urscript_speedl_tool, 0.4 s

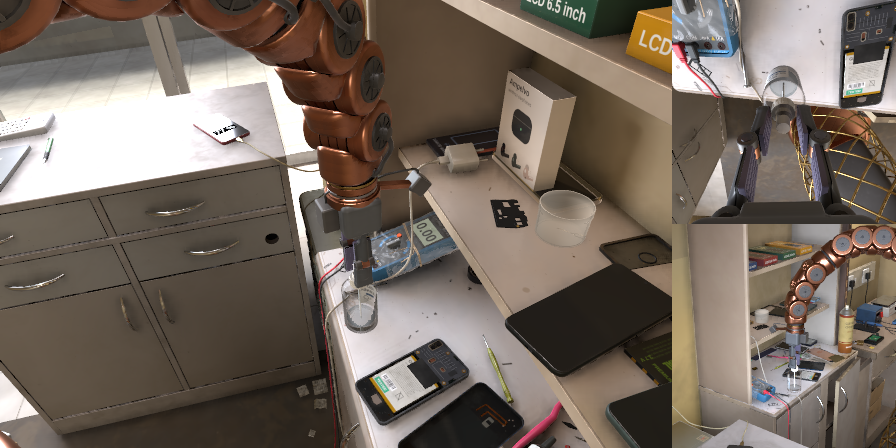R -5 458 482, 0 100 0, 36 0 -93, 26. Camera 1266, -5 61 79, 100 8 0

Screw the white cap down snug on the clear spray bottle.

speedl(in_tool([0.000, 0.000, 0.003, 0.00, 0.00, -0.01]), a=5)
rq_move(230)
